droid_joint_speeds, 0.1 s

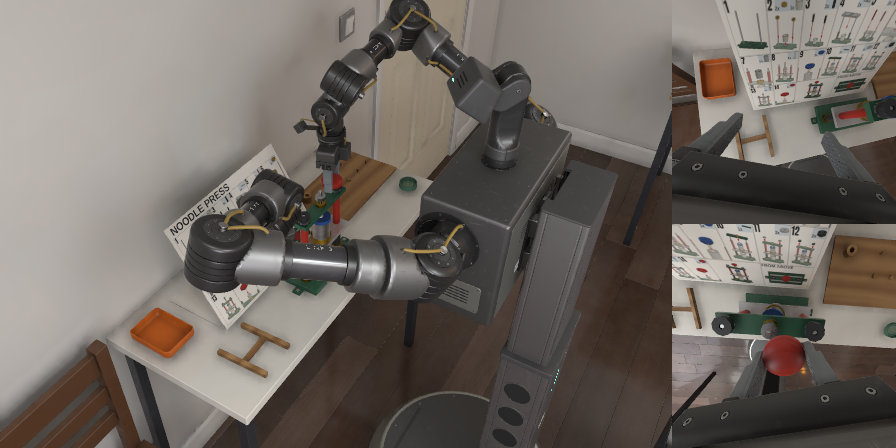R joints 119 7 -107 105 -70 24 -10, 470 -48 286, 0 -1 -100, 30 -96 1, 53. L joints 115 46 -111 136 -64 -16 -25, 485 234 252, 45 -19 -87, -38 -92 0, 110. Torso joints 744. Base. Camera -260 1092 1322, 40 -64 -66, -85 -53 -1

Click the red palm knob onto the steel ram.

[0.00, -0.11, 0.03, -0.07, -0.01, 0.02, 0.05, 0.63, -0.01, 0.02, 0.00, 0.00, 0.01, 0.00, -0.02, 0.00, 0.000, 0.000, 0.000, 0.00]
